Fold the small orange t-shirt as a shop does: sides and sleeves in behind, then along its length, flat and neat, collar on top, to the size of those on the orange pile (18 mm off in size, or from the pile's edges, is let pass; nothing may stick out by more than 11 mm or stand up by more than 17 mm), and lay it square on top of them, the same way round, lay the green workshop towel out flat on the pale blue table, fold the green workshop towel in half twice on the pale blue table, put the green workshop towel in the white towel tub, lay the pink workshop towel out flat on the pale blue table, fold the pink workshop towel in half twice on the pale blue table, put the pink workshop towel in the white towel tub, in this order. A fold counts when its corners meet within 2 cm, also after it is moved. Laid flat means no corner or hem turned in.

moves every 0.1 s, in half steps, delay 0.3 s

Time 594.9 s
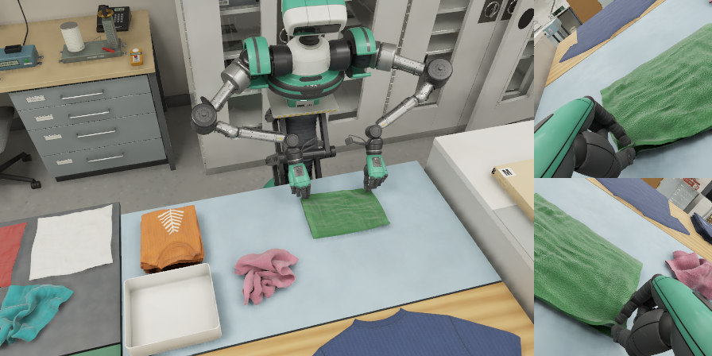C546 R537813534513599497518494402000t516538623i516555624m506544569r491540561l479539556e442747568 L596813543489599490481508598000t516463623i517446624m507455563r490457556l478458551e662730614

Rm500500497r500501498l500501498
Rm500500497r500501498 Lt502480492
Rm500501498l500501499 Li503517492
Rm500501498r500501499l500501499
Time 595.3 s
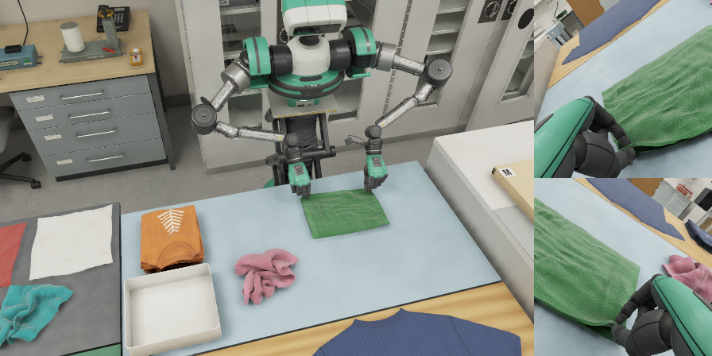C546 R537813534513599493518490402000t516538623i516555624m507544565r490540558l479540553e442748568 L596813543490599488481510598000t516463624i516446624m507455563r490457556l478458551e662730614

hold
Rr500501499l500501499
Rr499501499
Rr499501499
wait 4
R500492496 L501492497
R501484491 L502484493
R501474485 L501474487
R501468480 L502468482e501482497
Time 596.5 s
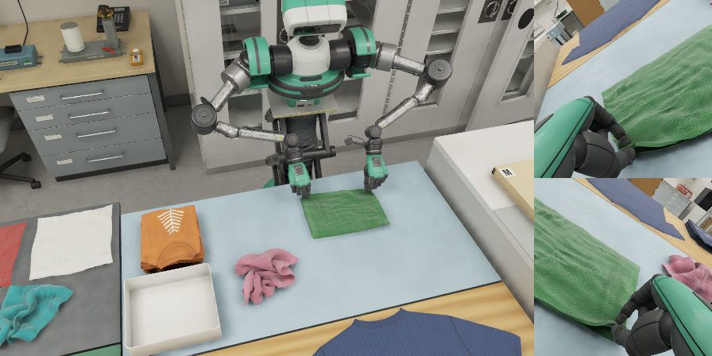C546 R537813534513599493518490402000t516538623i516555624m507545562r490543556l478542551e442748568 L596813542490599488481510598000t516463624i517446624m507455563r490457556l478458551e662730614

R504462475 L502462478e500478496
R505458473 L503458473e500478496
R506458470499498498500 L504458471e501482497
R506460470 L504460471e497482492
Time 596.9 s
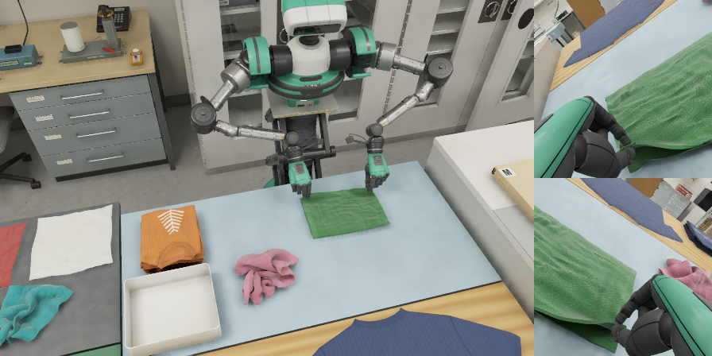C546 R537808531513599493518490402000t516538623i516555624m507545562r490543556l478542551e442745567 L597808540490599488481510598000t516463624i517446624m507455563r490457556l478458551e662727614

R505462468 L506462470
R505462466 L505462468
R506462464 L507462466
R506462464 L506462464
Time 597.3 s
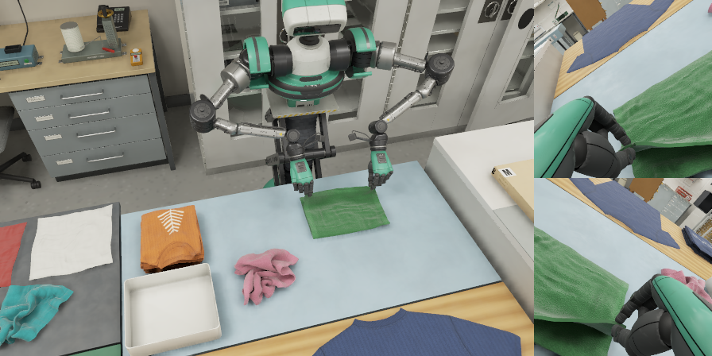C546 R538800525514599493519490402000t516538623i516555624m507545562r490543556l478542551e443742565 L598800534490599488482510598000t516463624i517446624m507455563r490457556l478458551e662723613

R507464461e510478488 L507464461
R507466461 L505466462498500501500
R507466461 L506466464
R505468462 L506468464
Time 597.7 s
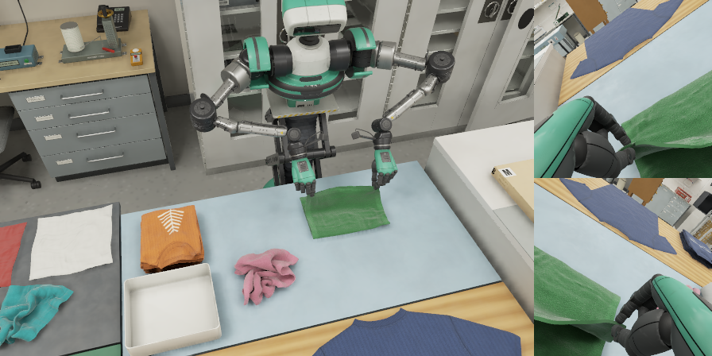C546 R539793518514599493519490402000t516538623i516555624m507545562r490543556l478542551e444738563 L599792527490599488481510598000t516463624i517446624m507455563r490457556l478458551e661720611

R507468461 L507468461
R506470459 L508470459
R506472457 L508472459e489484481
R507474457 L506474459e485480478
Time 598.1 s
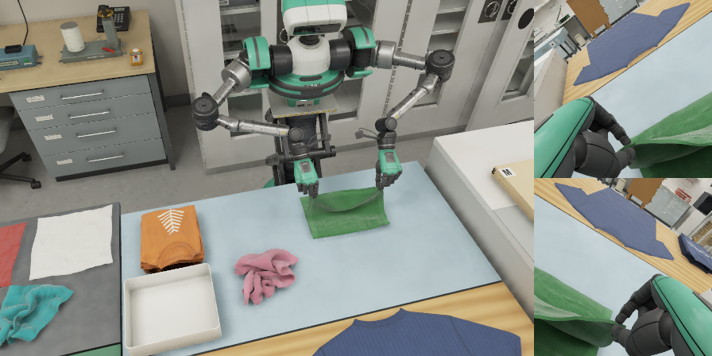C546 R541786510514599493519490402000t516538623i516555624m507545562r490543556l478542551e447735561 L600786519490599488481510598000t516463624i517446624m507455563r490457556l478458551e659718608

R507474457 L506474459e485486478
R507474457 L507474457e486488480
R507476457 L509476456
R507476455 L509476456
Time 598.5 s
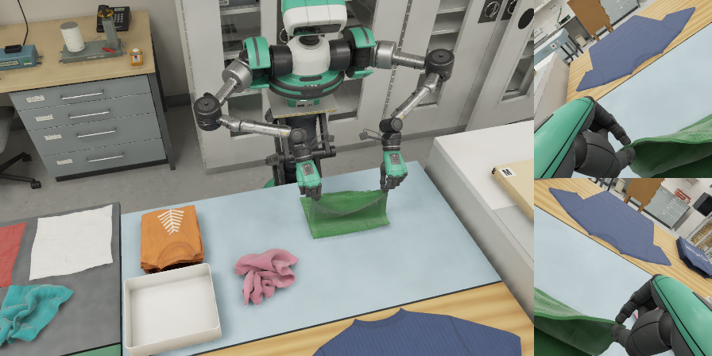C546 R542781501514599493519490402000t516538623i516555624m507545562r490543556l478542551e450734558 L601781511490599488481510598000t516463624i517446624m507455563r490457556l478458551e657715604

R506482457 L506480459
R507484461 L506484464
R506486470 L504486471
R505488479e512490493 L504490477
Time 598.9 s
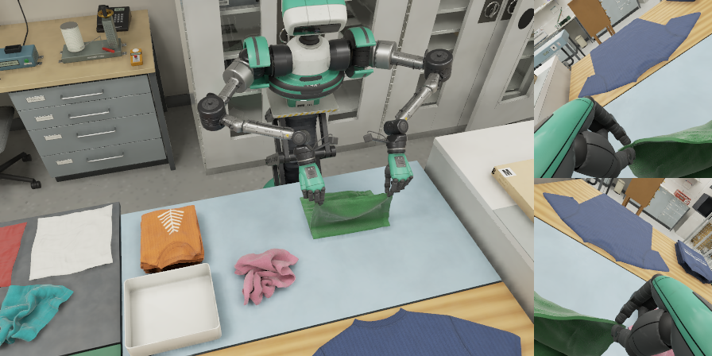C546 R544776492514599493519490402000t516538623i516555624m507545562r490543556l478542551e454732556 L603776502490599488481510598000t516463624i517446624m507455563r490457556l478458551e654713599

R502492489
hold
hold
hold
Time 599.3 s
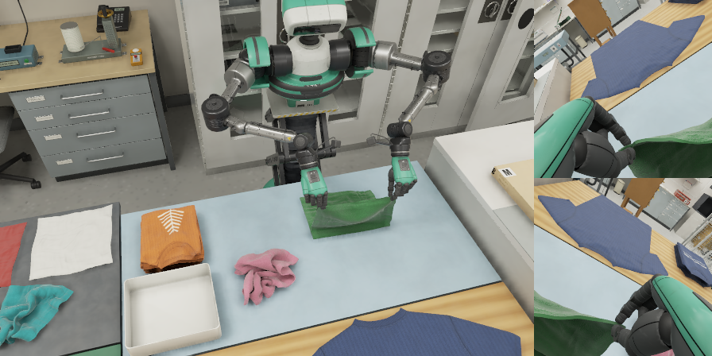C546 R545774487514599493519490402000t516538623i516555624m507545562r490543556l478542551e457730555 L604774496490599488481510598000t516463624i517446624m507455563r490457556l478458551e652713597

R498500501
hold
hold
hold
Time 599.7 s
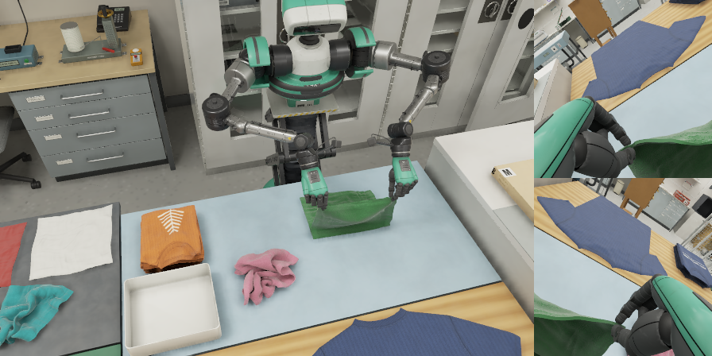C546 R545774486514599492519490402000t516538623i516555624m507545562r490543556l478542551e457731555 L604774497490599488481510598000t516463624i517446624m507455563r490457556l478458551e652713597

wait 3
R500492504 L500492504
R497484510 L497482510
R497472516 L497470514
R495464521 L495464521
R494458525 L494458525
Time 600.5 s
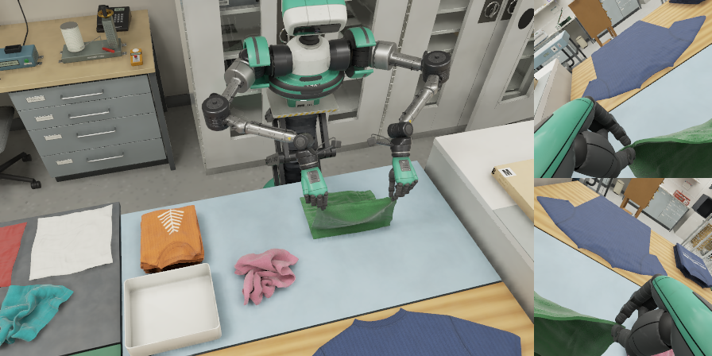C546 R545773487514599492519490402000t516538623i516555624m507545562r490543556l478542551e457730555 L604773497490599488481510598000t516463624i517446624m507455563r490457556l478458551e652713597

R494456530e489492504 L493456528e509478520
R495456532e487478505 L494456530
R495456534 L494456530503500501500
R493456534 L493456532
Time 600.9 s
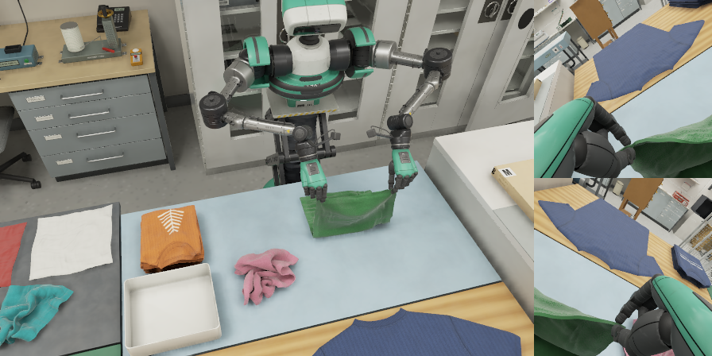C546 R544766491514599492519490402000t516538623i516555624m507545562r490543556l478542551e454728556 L603766501490599487481511598000t516463624i517446624m507455563r490457556l478458551e654710601

R493458534 L493456532
R494460536 L492458535
R492460537 L493460534
R493460539 L492462537
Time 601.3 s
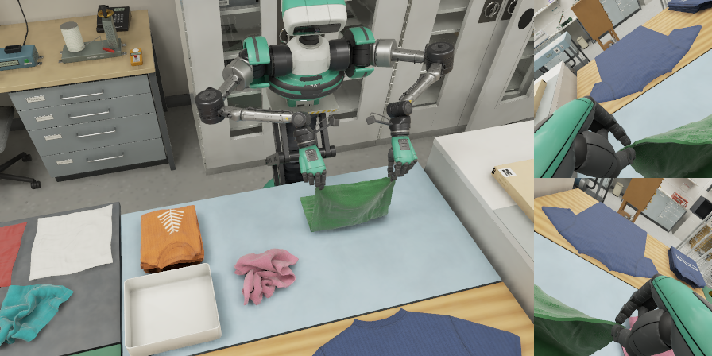C546 R542758497514599492519489402000t516538623i516555624m507545562r490543556l478542551e451724557 L602757507490599488481510598000t516463624i517446624m507455563r490457556l478458551e656707605

R493462539 L492462537
R493462539501500502500 L492462537
R491462540 L492460537
R494462541 L492462537
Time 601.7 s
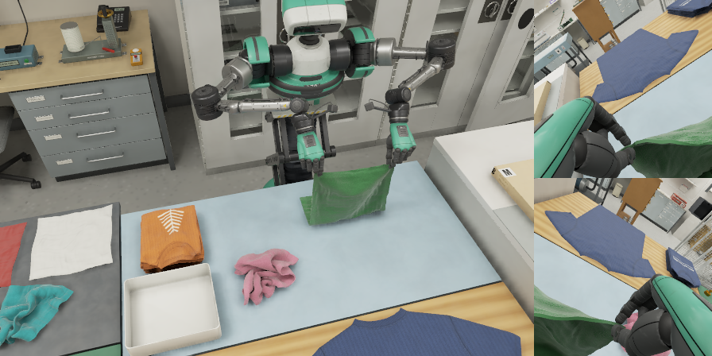C546 R541750505514599492519490402000t516538623i516555624m507545562r490543556l478542551e449721558 L600749514490599488481510598000t516463624i517446624m507455563r490457556l478458551e658705610

R494464541 L492462537
R491462540e490478508 L493462539e505484524
R491464540e490478508 L491464540e504486522
R493466539e492478507 L492466537
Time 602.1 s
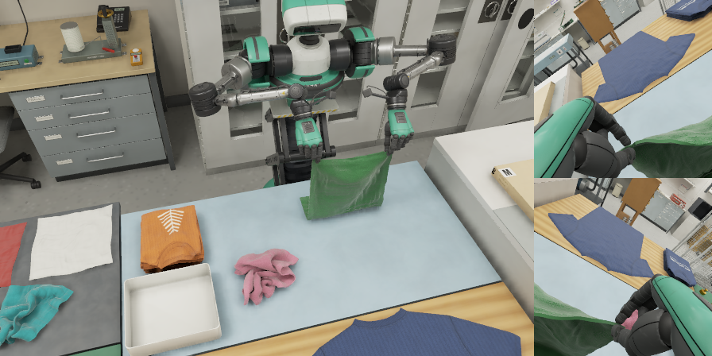C546 R540742513514599492518490402000t516538623i516555624m507545562r490543556l478542551e447718560 L599742522490599488481510598000t516463624i517446624m507455563r490457556l478458551e660704614

R493470534e498484505 L493470532
R494476525 L494476525
R497484520 L496482518
R498492511
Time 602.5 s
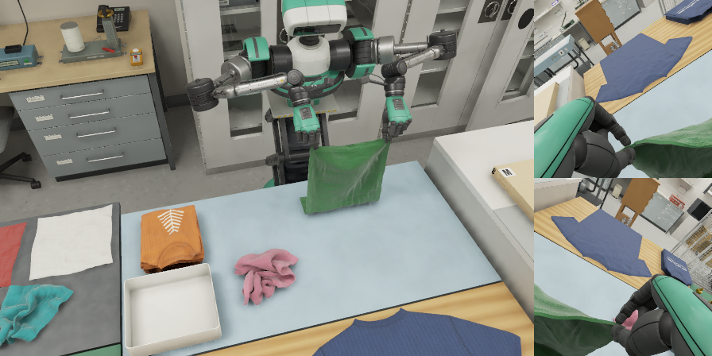C546 R538735521514599492518490402000t516538623i516555624m507545562r490543556l478542551e445714561 L598735529490599488481510598000t516463624i517446624m507455563r490457556l478458551e660701618

hold
L500500500
hold
hold
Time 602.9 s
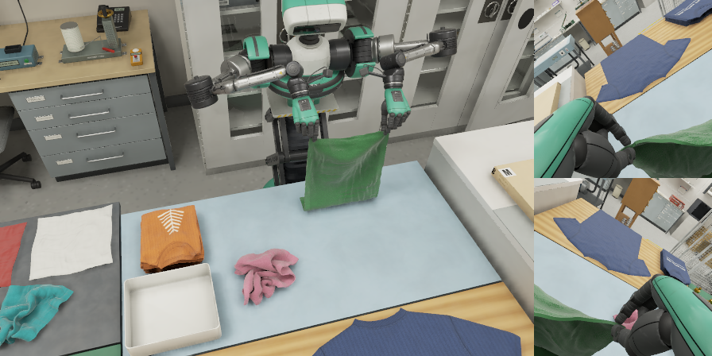C546 R537732524514599492518490402000t516538623i516555624m507545562r490543556l478542551e445713562 L597732532490599488481510598000t516463624i517446624m507455563r490457556l478458551e661701619

hold
R502504493 L500504496
R503512486 L501512487
R506520476 L504520477
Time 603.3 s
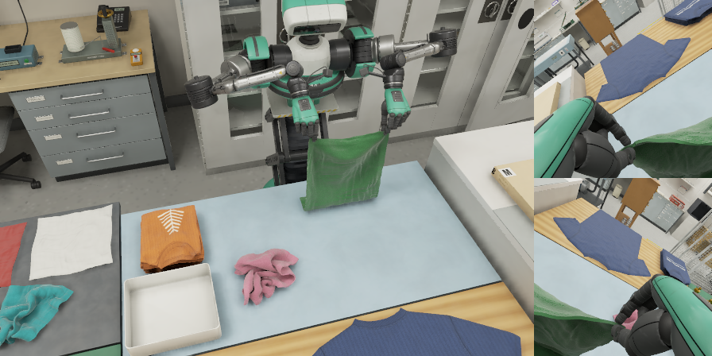C546 R537733524514599492518490402000t516538623i516555624m507545562r490543556l478542551e445713561 L597732532490599488481510598000t516463624i517446624m507455563r490457556l478458551e661701619

R508526469 L506526470
R508532463 L507532466
R507534461 L508536463
R509534460 L508536463
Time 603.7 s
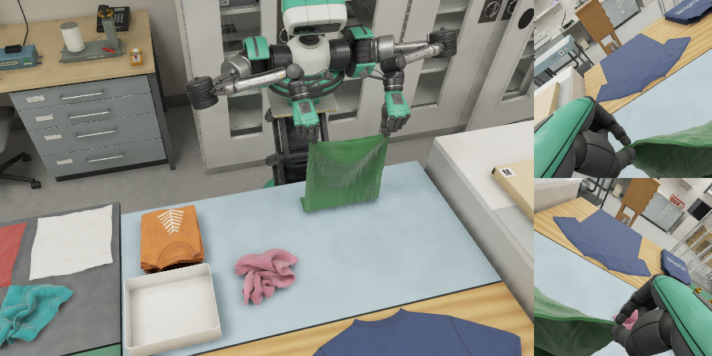C546 R538735521513599492518490402000t516538623i516555624m507545562r490543556l478542551e446715561 L597735529490599488481510598000t516463624i517446624m507455563r490457556l478458551e660701617

R508536459 L510536462
R508536459 L507536461
R509538460 L507536461
R507536461 L508536463
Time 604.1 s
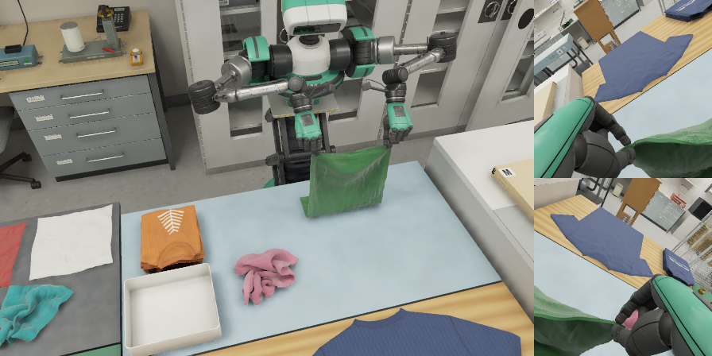C546 R540742513513599493519490402000t516538623i516555624m507545562r490543556l478542551e448719559 L599742522490599489481509598000t516463624i517446624m507455563r490457556l478458551e659703613

R507538461 L508538463
R507536461e511510494 L508538463
R507538461e512510493 L508538463
R507538461e512512493 L508538463497500499500e488506479
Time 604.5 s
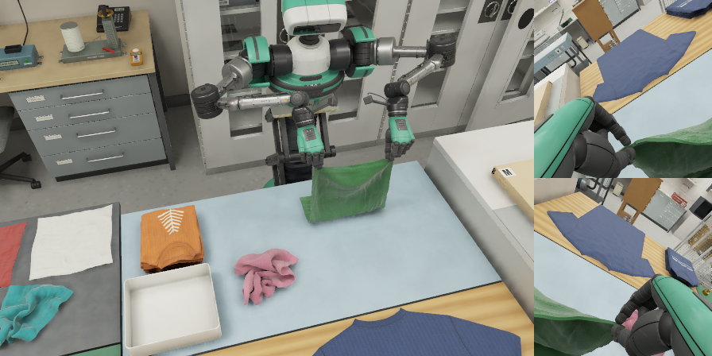C546 R541750505513599493519490402000t516538623i516555624m507545562r490543556l478542551e450722558 L600749514490599489481509598000t516463624i517446624m507455563r490457556l478458551e657706608

R508538463e514516493 L508538463e487504477
R508538463e516516492 L508538463
R507536461e518514491 L508536463
R507538461 L508538463
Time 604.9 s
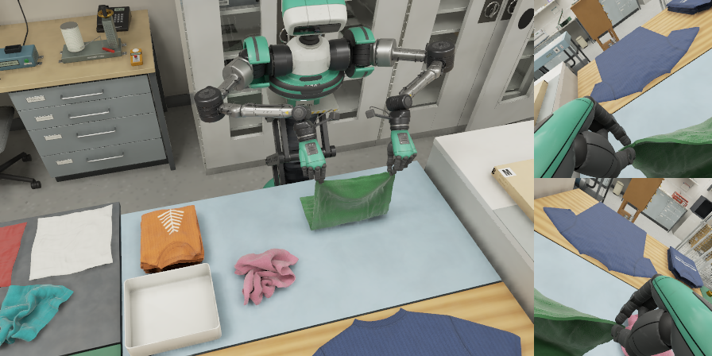C546 R543758497513599493519490402000t516538623i516555624m507545562r490543556l478542551e453724556 L602757507490599488481510598000t516463624i517446624m507455563r490457556l478458551e655707603

R507538461499500498500 L508538463
R507536466 L508536465
R506532470 L506532470
R504524477 L504524477
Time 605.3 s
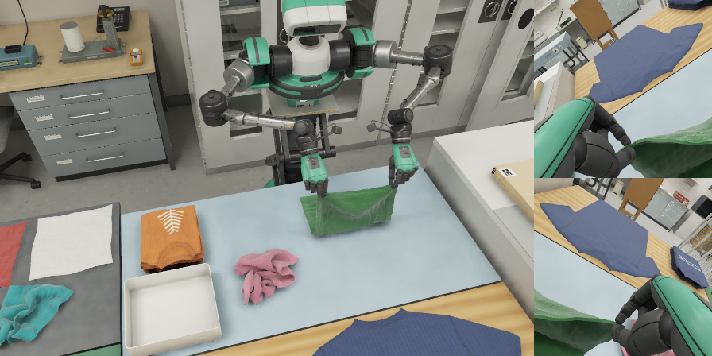C546 R544765489513599493519490402000t516538623i516555624m507545562r490543556l478542551e457728554 L603765499490599488482510598000t516463624i517446624m507455563r490457556l478458551e652710598

R505518483 L503518484
L503508490
R499502498
hold
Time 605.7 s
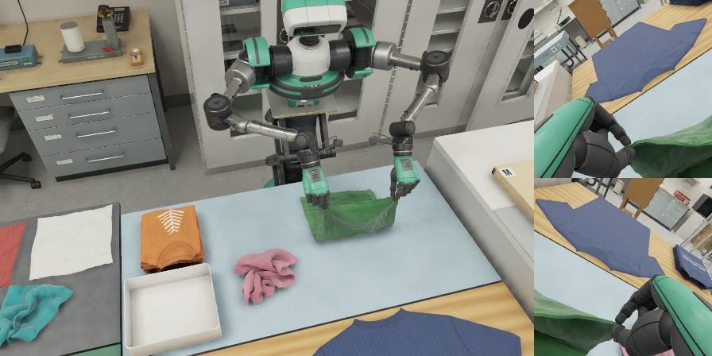C546 R546772483514599493519490402000t516538623i516555624m507545562r490543556l478542551e460730553 L604771493490599488481510598000t516463624i517446624m507455563r490457556l478458551e650713595

hold
hold
hold
hold
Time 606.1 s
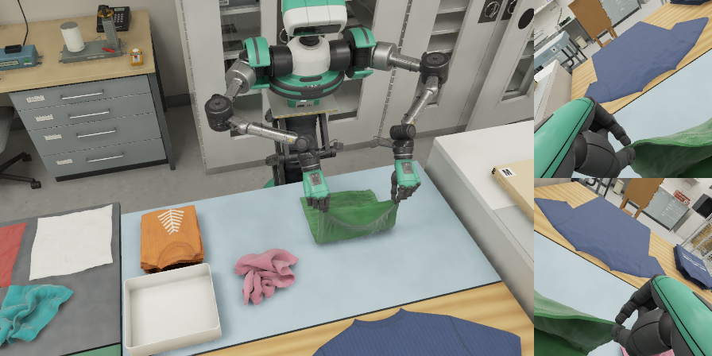C546 R546772483514599493519490402000t516538623i516555624m507545562r490543556l478542551e460730553 L605772492490599488481510598000t516463624i517446624m507455563r490457556l478458551e650713594

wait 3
R498500507 L498500507
R497502514 L497502514
R494504525 L494504524
R493506532 L495506532e513494519
R491508540 L494508536
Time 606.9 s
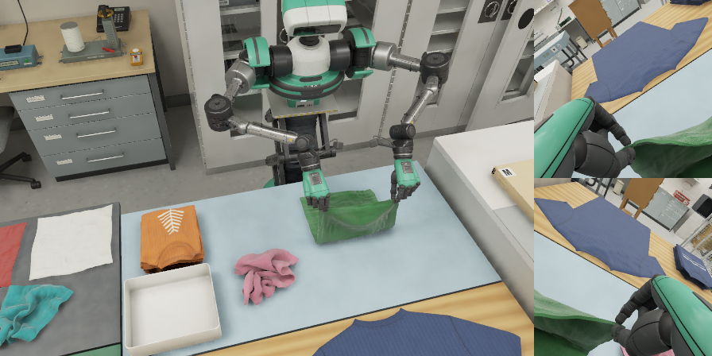C546 R545773484514599492519490402000t516538623i516555624m507545562r490543556l478542551e459730554 L604772493490599488481510598000t516463624i517446624m507455563r490457556l478458551e650713595

R490512542 L493510539
R493516543 L493516539
R494516541 L493518539
R493516539501500502500 L494518536
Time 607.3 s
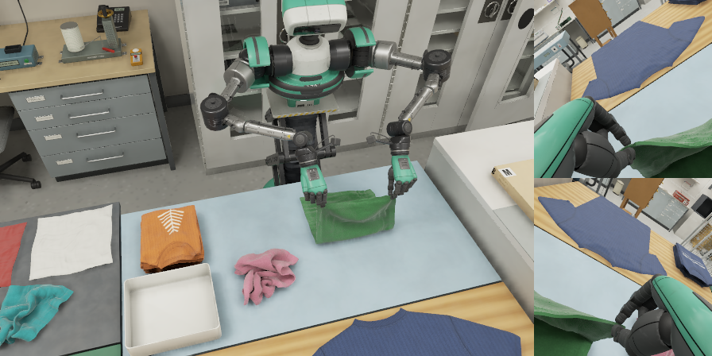C546 R544774491514599492519490402000t516538623i516555624m507545562r490543556l478542551e455731556 L603774500490599487481511598000t516463624i517446624m507455563r490457556l478458551e653713599

R492520537e482502509 L494520536
R492524537e484502508 L497524533
R493526534 L497528533
R493530534 L498528530
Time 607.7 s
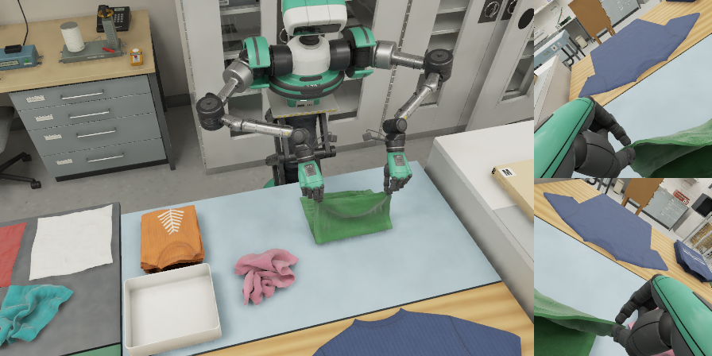C546 R542778499513599492519490402000t516538623i516555624m507545562r490543556l478542551e451733558 L602778507490599487481511598000t516463624i517446624m507455563r490457556l478458551e656714603

R493532534 L497530531e510506516
R493532532 L497532531e506506511
R493532532 L497532531
R493532532 L497534531
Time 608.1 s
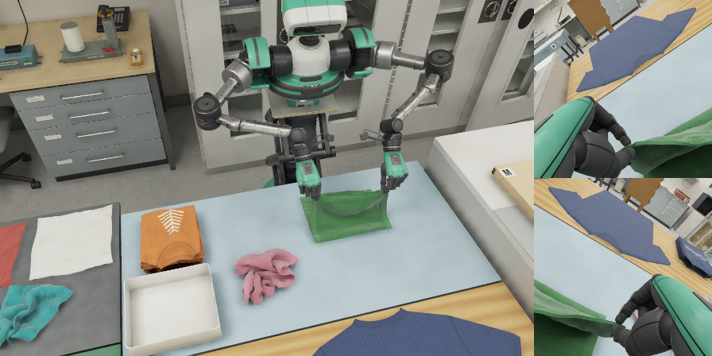C546 R541784506513599492519490402000t516538623i516555624m507545562r490543556l478542551e448735560 L601783514490599488481510598000t516463624i517446624m507455563r490457556l478458551e658717606

R495530532 L495530532
R495530532 L495530532
R495532534 L494530530
R493532532 L494532530
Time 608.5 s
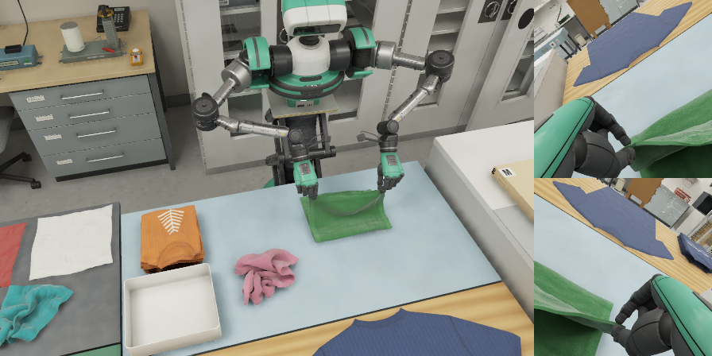C546 R540790512514599492519490402000t516538623i516555624m507545562r490543556l478542551e445737562 L601790520490599487481510598000t516463624i517446624m507455563r490457556l478458551e660719608

R492532531 L494532530
R494532530 L494532530
R495532532 L494532530
R495532532 L494534530
